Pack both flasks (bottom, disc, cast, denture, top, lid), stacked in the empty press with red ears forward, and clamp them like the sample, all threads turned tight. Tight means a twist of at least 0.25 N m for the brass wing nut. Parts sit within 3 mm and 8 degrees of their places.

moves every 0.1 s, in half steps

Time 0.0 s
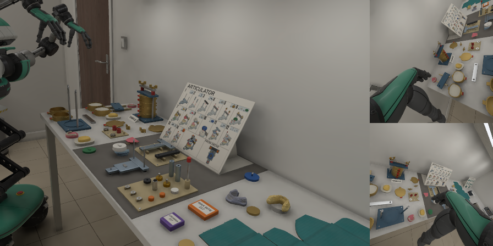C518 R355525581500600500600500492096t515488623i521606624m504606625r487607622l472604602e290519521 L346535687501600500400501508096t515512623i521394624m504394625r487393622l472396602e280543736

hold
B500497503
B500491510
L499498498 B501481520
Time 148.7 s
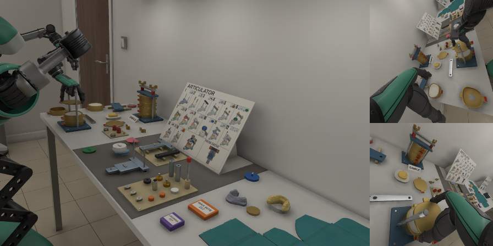C518 R365599604502600497600498497088t515496624i523597627m506601625r490543556l478542551e393524547 L333564670500600499405500532096t515512623i524394624m506394625r490459566l479461559e248543635

R499546498
R499526498
R499514498
R500506500
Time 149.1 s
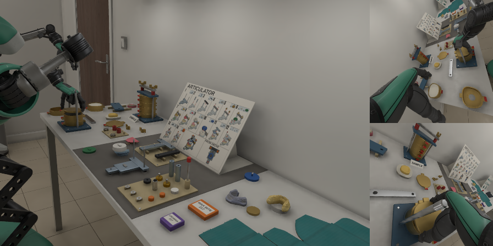C518 R365607603502600497600498497088t515496624i523597627m506601625r490543556l478542551e394527550 L333564670500600499405500532096t515512623i524394624m506394625r490459566l479461559e248543635

R500502500
hold
R499498498
hold
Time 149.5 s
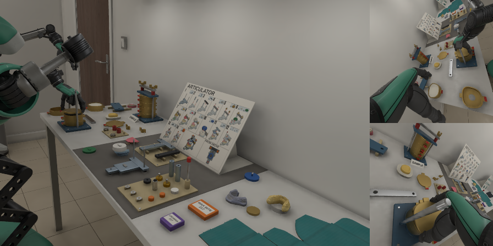C518 R365608603502600497600498498088t515496624i523597627m506601625r490543556l478542551e394528550 L333564670500600499405500532096t515512623i524394624m506394625r490459566l479461559e248543635

hold
hold
hold
hold
R499494498
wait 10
Rt500532500i500493501
hold
hold
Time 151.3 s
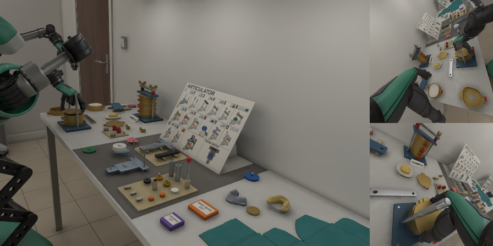C518 R365608603502600497600498498088t514496624i524597627m506602625r490543556l478542551e394528550 L333564670500600499405500532096t515512623i524394624m506394625r490459566l479461559e248543635

hold
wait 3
R500494500502502499500t502532500i498493501
hold
R502496499504500498500
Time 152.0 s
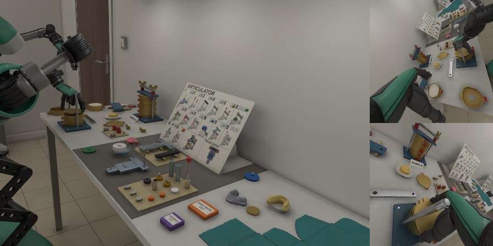C518 R365608603502600498600498497088t514496624i524597627m506602625r490543556l478542551e394528550 L333564670500600499405500532096t515512623i524394624m506394625r490459566l479461559e248543635

R502498499504500500500
R503500501504502500500
R503504501504502498500
R502506499
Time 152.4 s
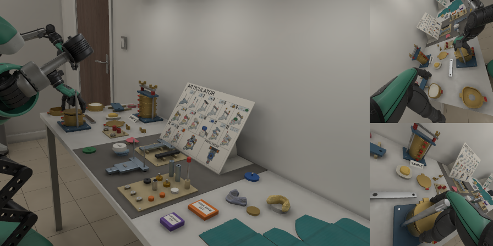C518 R366609604502600501600498496088t514496624i524597627m506602625r490543556l478542551e394528550 L333564670500600499405500532096t515512623i524394624m506394625r490459566l479461559e248543635

R499504498
R499502498
R499502498
hold
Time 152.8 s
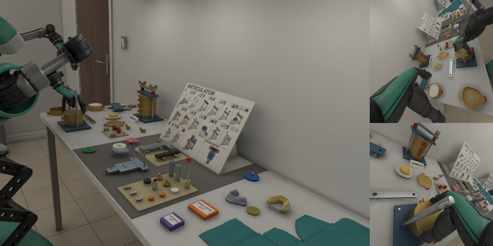C518 R366611604503600501600497496088t514496624i524597627m506601625r490543556l478542551e394528550 L333564670500600499405500532096t515512623i524394624m506394625r490459566l479461559e248543635

hold
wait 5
Rt503532500m500485500
hold
hold
